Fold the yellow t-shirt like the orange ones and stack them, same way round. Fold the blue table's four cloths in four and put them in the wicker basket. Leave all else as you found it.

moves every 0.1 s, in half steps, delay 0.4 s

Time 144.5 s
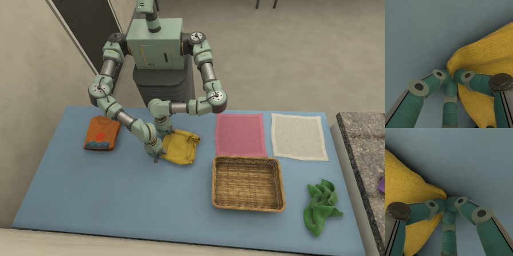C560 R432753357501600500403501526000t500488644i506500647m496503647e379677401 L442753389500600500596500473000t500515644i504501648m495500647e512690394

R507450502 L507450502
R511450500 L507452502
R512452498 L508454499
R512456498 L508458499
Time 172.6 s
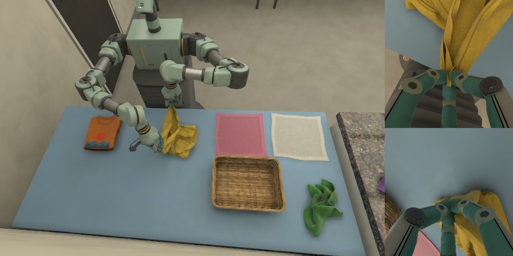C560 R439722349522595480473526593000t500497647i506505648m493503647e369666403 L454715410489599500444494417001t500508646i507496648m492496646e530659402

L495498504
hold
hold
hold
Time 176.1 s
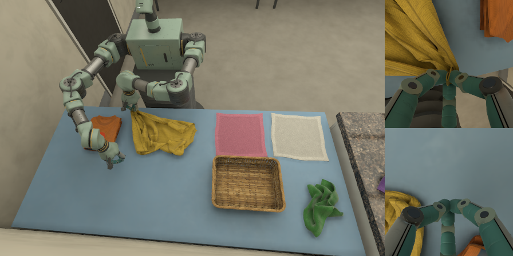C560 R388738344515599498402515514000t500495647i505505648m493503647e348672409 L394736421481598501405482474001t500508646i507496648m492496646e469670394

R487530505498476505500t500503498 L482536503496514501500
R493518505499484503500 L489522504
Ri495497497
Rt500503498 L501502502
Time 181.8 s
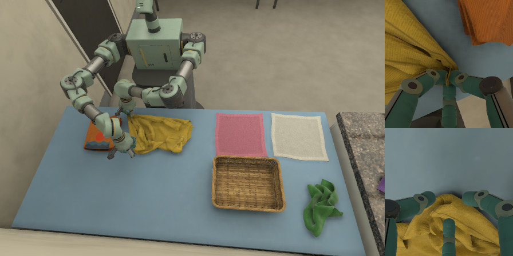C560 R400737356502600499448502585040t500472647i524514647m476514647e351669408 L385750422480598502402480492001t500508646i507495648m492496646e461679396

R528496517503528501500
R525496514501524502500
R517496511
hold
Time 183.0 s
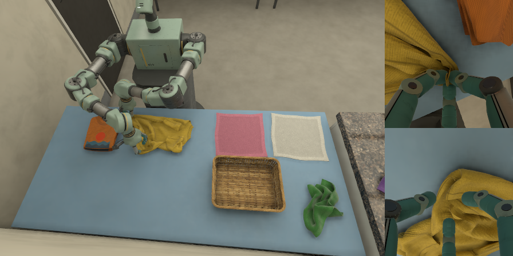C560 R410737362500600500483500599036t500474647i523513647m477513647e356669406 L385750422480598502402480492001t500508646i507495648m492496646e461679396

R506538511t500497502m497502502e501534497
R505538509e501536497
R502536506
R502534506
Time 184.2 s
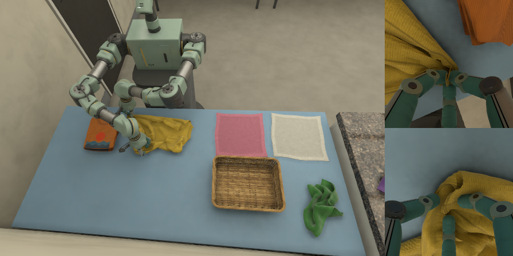C560 R411752364500600500483500598027t500478647i518511646m481511647e356679405 L385750422480598502402480492001t500508646i507495648m492496646e461679396

Rt500506500i497498500m504497500
Rt500506500i496498501m505497500
Rt500506500i496498500
Rt500506500i496497500m505497500
Rt500506500i495497500m505497500
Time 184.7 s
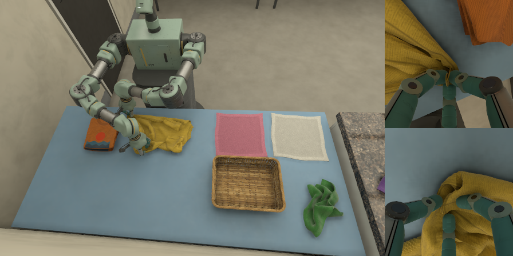C560 R412752365500600500483500598020t500483647i516510646m484509647e356679405 L385750422480598502402480492001t500508646i507495648m492496646e461679396

Rt500506500i496497500m505497500
Rt500506500i495497500m505497500
Rt500507499i495496499m506497499
R503498501t500508498i494496499m507496498
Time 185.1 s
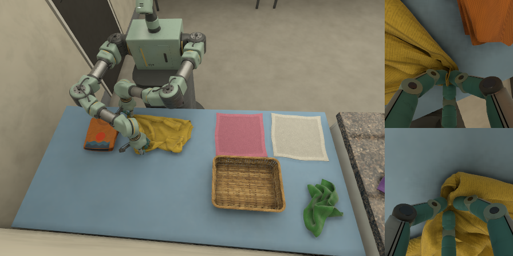C560 R412752365500600500483500598009t500490647i512507647m489506647e356679405 L385750422480598502402480492001t500508646i507495648m492496646e461679396

Rt500504498i494496499m503497498
Ri493495499m503497498
Rt500512494i490493494m512492493
Rt500524486i476485481m527484481
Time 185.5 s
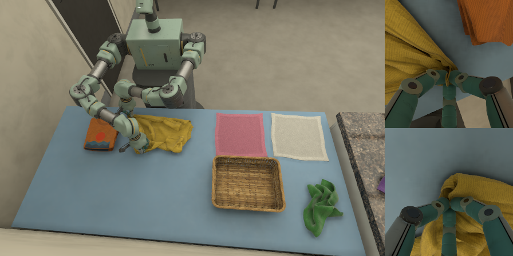C560 R411752365500600500483500598003t500493649i509506648m491506649e356679405 L385750422480598502402480492001t500508646i507495648m492496646e461679396

Rt500534476i465479464m537478465
Rt500535473i467479463m539475460
hold
hold
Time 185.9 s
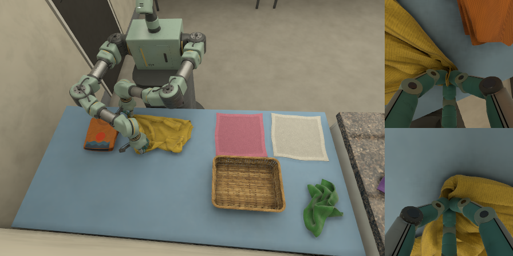C560 R412752364500600500483500598001t500493649i506505648m491506648e356680405 L385750422480598502402480492001t500508646i507495648m492496646e461679396

hold
Rm539476460
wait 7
R501490502500496500500
R498480501500492500500
R494470502500486500500
R492462501500482500500
R487460500500478500500
R485458499500476500500
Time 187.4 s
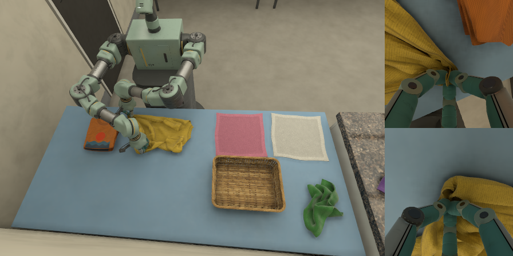C560 R412752364500600500482500598000t500495648i502504646m492506648e356679405 L385750422480598502402480492001t500508646i507495648m492496646e461679396

R480460499500474500500
R477462500500474500500
R470466500500474500500
R468470501500476500500
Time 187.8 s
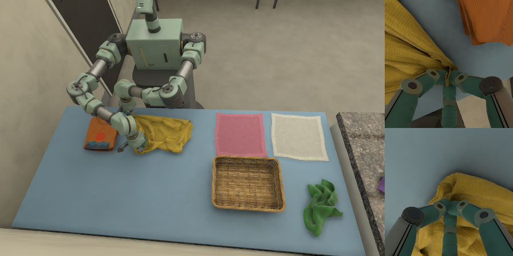C560 R410747364500600500472500596000t500495648i502504646m493506648e355676406 L385750422480598502402480492001t500508646i507495648m492496646e461679396

R471476502500480500500
R475480501500484500500
R484486502500490500500
hold
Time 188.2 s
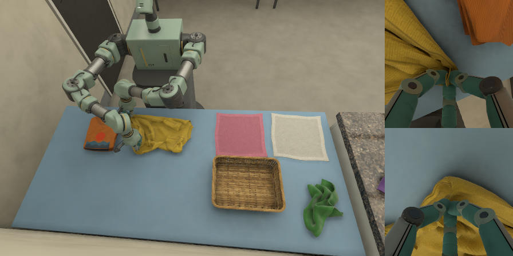C560 R406741364500600500459500591000t500495648i502504646m493507648e352671407 L385750422480598502402480492001t500508646i507495648m492496646e461679396

R499496503
hold
hold
R494494502500492500500 L505492502
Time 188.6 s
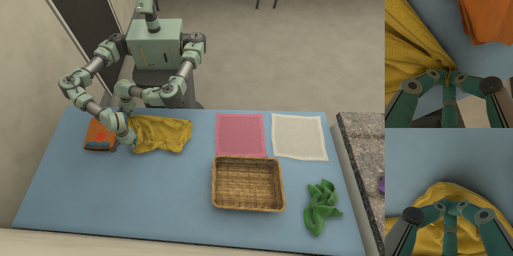C560 R402738364500600500451500587000t500495648i502504646m493507648e349669409 L385750422480598502402480492001t500508646i507495648m492496646e461679396

R487492500500484500500 L507484502500502500500
R478490498499476498500 L509478501
R471490498497470499500 L509472501
R464492496497464499500 L508472504500504500500
R462492495497458499500 L508470504
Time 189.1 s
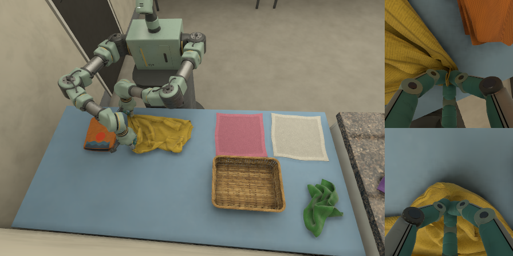C560 R401738364500600500449500586000t500495648i502504646m493507648e348669409 L385750422480598502402480492001t500508646i507495648m492496646e461679396

R459494492497454497500 L506474504498504501500
R456498491497452497500 L504478505
R453502490497450497500 L500486506498504501500
R451506489497450497500 L497492510
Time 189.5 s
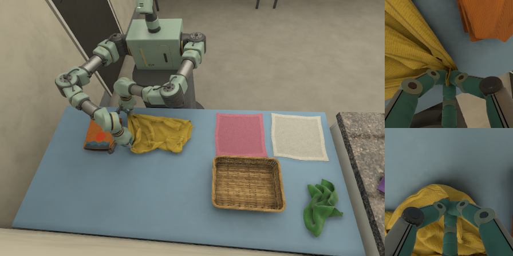C560 R396737363501600499436501577000t500495648i502504646m493507648e345668410 L386746422480598502402480493001t500508646i507495648m492496646e462677396

R452512486497448497500 L489498515500504500500
R452516486497448497500 L483502517500504500500
R457520488497448497500 L478506517500504500500
R462522489497448497500 L482508513500504500500
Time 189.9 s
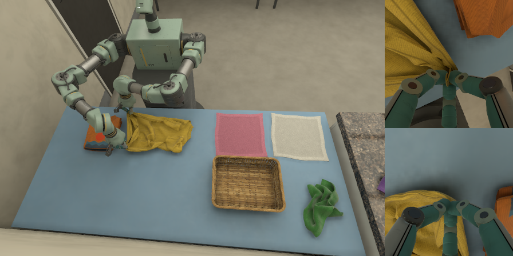C560 R389737361503600499418503557000t500495648i502504646m493507648e340667413 L387743423479598501402480495001t500508646i507495648m492496646e463674396

R469524490497450497500 L487512511498504501500
R473526491497454499500 L491514510499504503500
R478528493497458499500 L494518507499504503500
R483530496497462499500 L496518506
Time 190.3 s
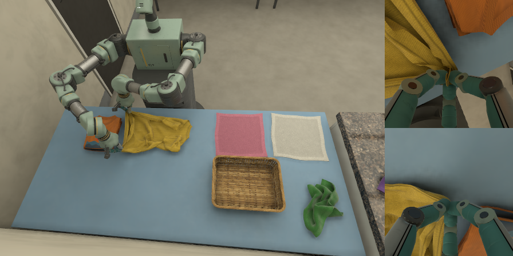C560 R381740359506600498405506532000t500495648i502504646m493507648e336669415 L384744425480598502402480497001t500508646i507495648m492496646e460674397

R488528496497468499500 L497518503
R490524497499472498500 L499516503500502500500
R496516500499482498500
R498508501
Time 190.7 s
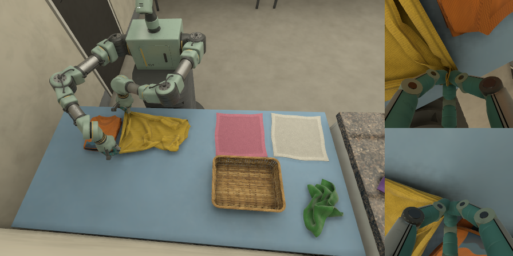C560 R377745357507600498400507507000t500495648i502504645m493507648e334671416 L382746426479598502402479499001t500508646i507495648m492496646e458676397

hold
hold
hold
hold
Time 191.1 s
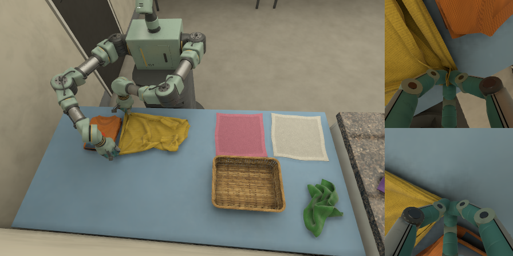C560 R375749357509600499401508492000t500495648i502504645m493507648e334674416 L381749426479598502402479500001t500508646i507495648m492496646e457678398

hold
hold
hold
hold
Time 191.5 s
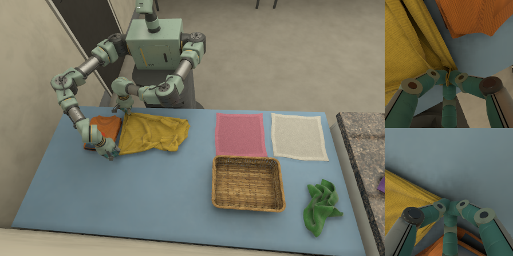C560 R375749357509600499401509491000t500495648i502504645m493507648e334675416 L381749426479598502402479500001t500508646i507495648m492496646e457678398

L503492501498506501500
L501486497496512501500
L502480495494520500500
L503476490494526500500
L502474489494530500500
L501472487494532500500
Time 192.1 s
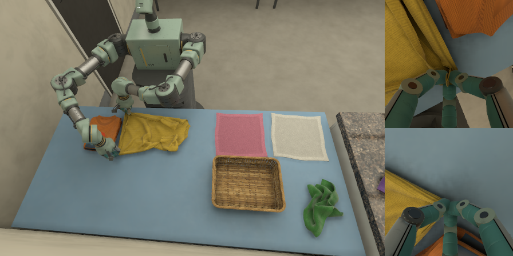C560 R375749357509600499401509491000t500495648i502504645m493507648e334675416 L381749426479598502402479500001t500508646i507495648m492496646e457678398

L503472484492536501500
L502474482492538501500
L502478478492542501500
L502482476492542501500
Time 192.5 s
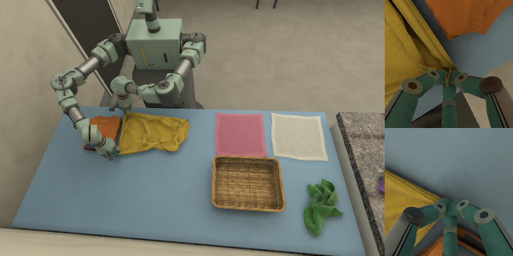C560 R375749357509600499401509491000t500495648i502504645m493507648e334675416 L381746425479598502403479513001t500508646i507495648m492496646e457675398

L502486471490544502500
L501490470490546502500
L500494466490548502500
L501496463490548502500
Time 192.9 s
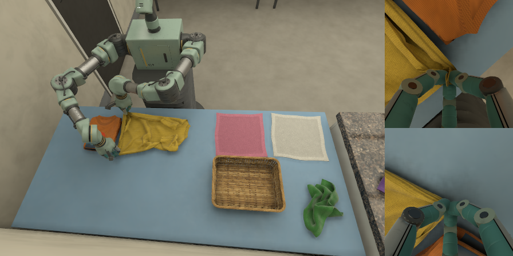C560 R375749357509600499401509491000t500495648i502504645m493507648e334675416 L381742422479598502408480533001t500508646i506495648m491496646e458671398

L501496463490548502500
L501496463488548502500
L501498463488548502500
L502504465488548502500
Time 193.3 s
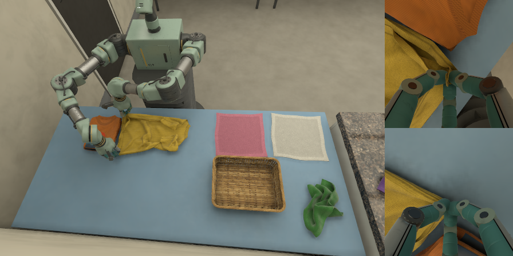C560 R375749357509600499401509491000t500495648i502504645m493507648e334675416 L381741417479598502419482556001t500508646i506495648m491496646e460668398

L503510467489546500500
L501516470489546500500
L501520474492544501500
L502522478490542502500
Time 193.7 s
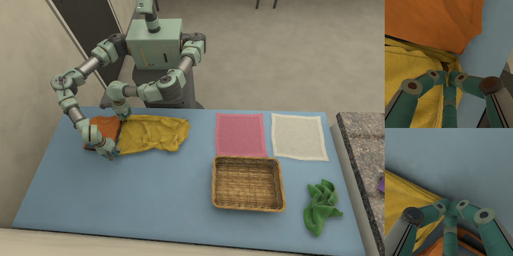C560 R375749357509600499401509491000t500495648i502504645m493507648e334675416 L381741411479598502437485576001t500508646i506495648m491496646e461667397

L502522482492540501500
L503520486492538501500
L503520490492534501500
L502518493492530501500
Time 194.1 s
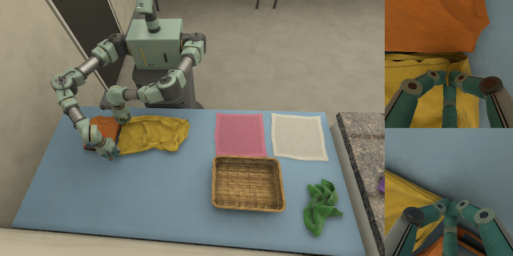C560 R375749357509600499401509491000t500495648i502504645m493507648e334675416 L381743405479598502458489590001t500508646i506495648m491496646e461668397

L502516495494526500500
L503514497496522500500
L504510499
L503504501498508501500
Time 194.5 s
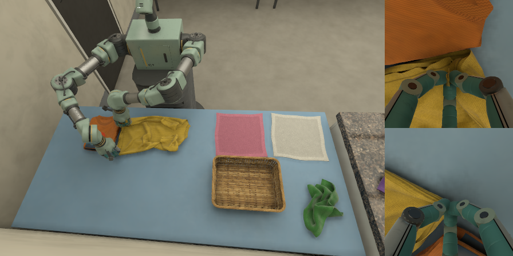C560 R375749357509600499401509491000t500495648i502504645m493507648e334674416 L381747402479598502478493597001t500508646i506495648m491496646e461670397

hold
hold
hold
L503498501
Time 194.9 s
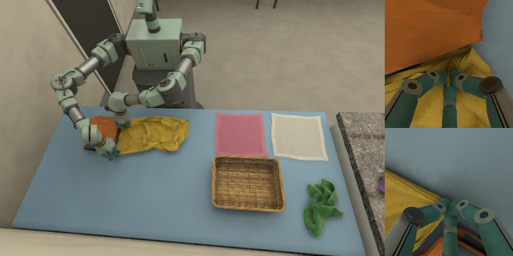C560 R375749357509600499401509491000t500495648i502504645m493507648e334674416 L381750401480598502491496600001t500508646i506495648m491496646e460672397

hold
Lt500471478i464523461m537520465
Lt500482487i475516476m526513479
Lt500503497i498503493m504501494
Lt500516501i515493499m488492500
Lt500518502i517492500m486490501
Lt500517503i517491502m484489503
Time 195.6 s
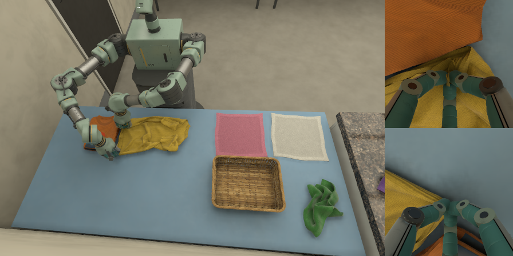C560 R375749357509600499401509491000t500495648i502504645m493507648e334675416 L381750401479598502492496600001t500508646i506495648m491497646e461672397

Lt500506501i508496501m493495502
hold
Lt500498499
Li499500500
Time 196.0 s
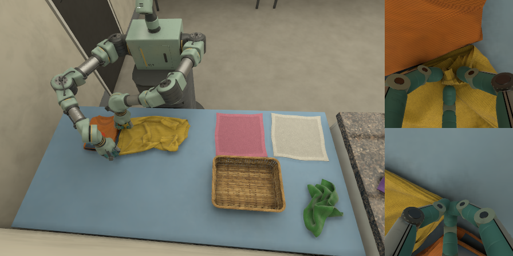C560 R375749357509600499401509491000t500495648i502504645m493507648e334675416 L381750401479598502492496600027t500523646i518490646m482490646e461672397

Lt500499500
hold
hold
L502496499
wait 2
L502496499
L502492499
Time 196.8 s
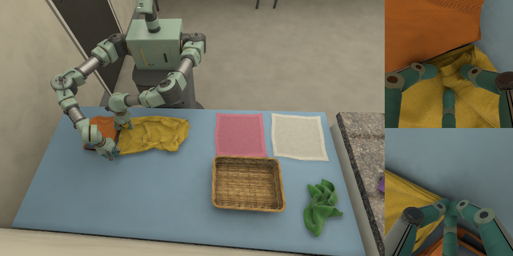C560 R375749357509600499401509491000t500495648i502504645m493507648e334675416 L381750401479598502492496600035t500525647i522487646m477487647e461672397

L504488499
L506480498500498500500
L509472496500494500500
L516462498500480496500
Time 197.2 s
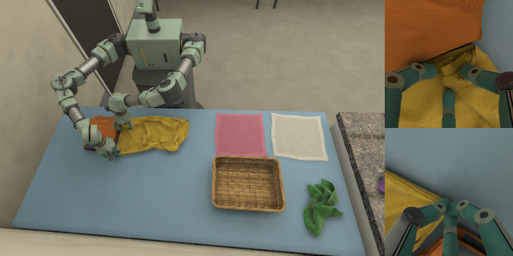C560 R375749357509600499401509491000t500495648i502504645m493507648e334675416 L381750401479598502492496600035t500525647i522487646m477487647e461672397

L527450498502466493500
L539442502505456490500
L550436503505452490500
L559442503505452490500
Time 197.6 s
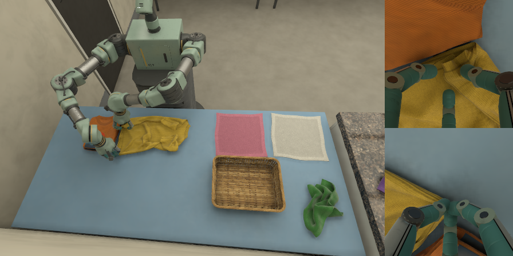C560 R375749357509600499401509491000t500495648i502504645m493507648e334674416 L381747400479598502491496600035t500525647i522487646m477487647e461670397

L567452503504452488500
L574466504504454488500
L581476506504456488500
L588484507505458490500
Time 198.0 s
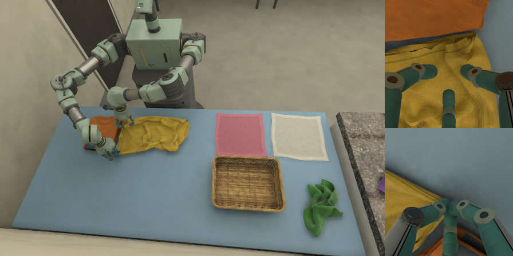C560 R375749357509600499401509491000t500495648i502504645m493507648e334674416 L387739400484599499468496595035t500525647i522487646m477487647e464663397

L595488507503460490500
L598490506503462490500
L599492508503464490500e576494493
L595494509504466492500
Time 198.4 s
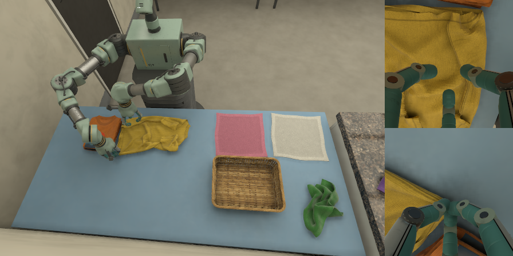C560 R375749357509600499401509491000t500495648i502504645m493507648e334675416 L399733400491600498445496583035t500525647i522487646m477487647e471657397

L591494509504470492500
L582496508502474495500
L571496507502480495500
L547498506501486497500
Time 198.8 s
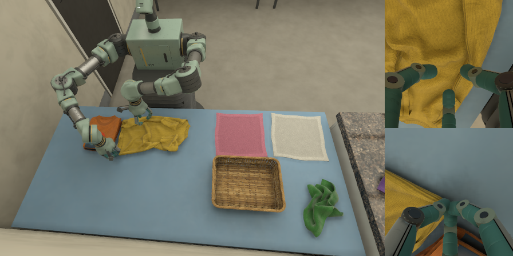C560 R375749357509600499401509491000t500495648i502504645m493507648e334675416 L414732401496600498429498570035t500525647i522487646m477487647e482654396

hold
L510498503
hold
hold
